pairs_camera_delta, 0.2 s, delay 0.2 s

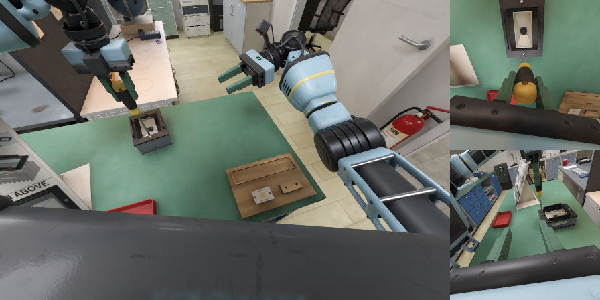R 4 -191 430, -88 47 -2, -41 -75 52, 50. L -269 -147 406, 0 58 81, 98 -14 10, 33. Base. Head 4 55. Camera 489, 0 -58 -82

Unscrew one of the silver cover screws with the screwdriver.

R: position x=+0 y=+1 z=+1 rotation rx=+0.0 ry=-0.1 rz=+0.0 | L: position x=-3 y=+1 z=+0 rotation rx=+0.2 ry=+31.6 rz=+43.9 grip=-33 | base forward=+0 left=+0 turn_left=+0.0 | head pan=-0.1 tilt=-0.1
